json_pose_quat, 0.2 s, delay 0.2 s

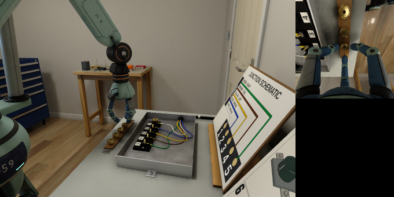R 347 276 43, 1 1 -100, -87 50 0, 35, tips 0 -26 146, 22 13 146, -22 12 146. Base. Camera 622 -348 343, -26 91 -31, 96 26 -3
{"arm": {"position": [0.347, 0.276, 0.043], "rotation": [0.004, -0.502, 0.865, 0.000], "gripper": 0.035, "thumb": [0.000, -0.026, 0.146], "index": [0.022, 0.013, 0.146], "middle": [-0.022, 0.012, 0.146]}, "base": [0.000, 0.000, 0.000]}

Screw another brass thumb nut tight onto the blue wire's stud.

{"arm": {"position": [0.347, 0.276, 0.025], "middle": [-0.022, 0.013, 0.147]}}
